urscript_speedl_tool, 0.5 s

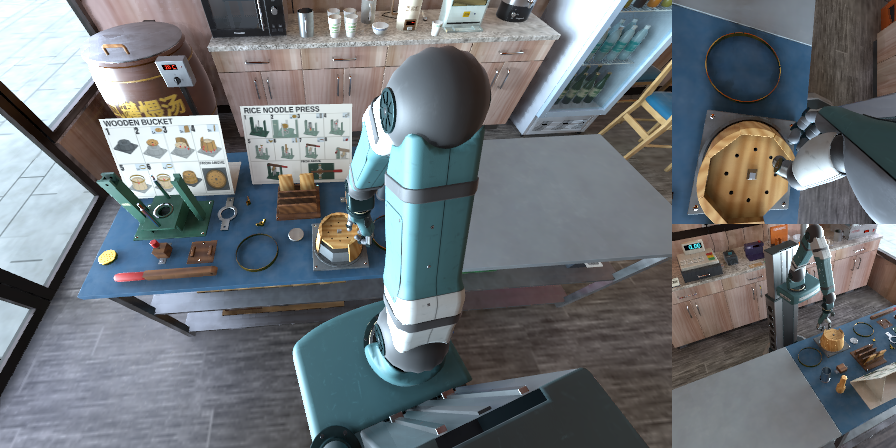R 38 689 456, -52 80 31, 69 60 -40, 12, tips 18 52 119, 23 78 97, 4 80 102. Base. Head -19 56. Camera 835, 0 82 57, 100 0 0

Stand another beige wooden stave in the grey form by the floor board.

speedl(in_tool([0.061, -0.080, 0.035, 0.00, -0.95, -1.25]), a=5)
rq_move(224)
set_thumb([0.001, 0.002, 0.002])
set_index([0.000, 0.000, 0.000])
set_middle([0.000, 0.000, 0.000])
set_base([0.000, 0.000, 0.000])
set_head([0.00, 0.00])
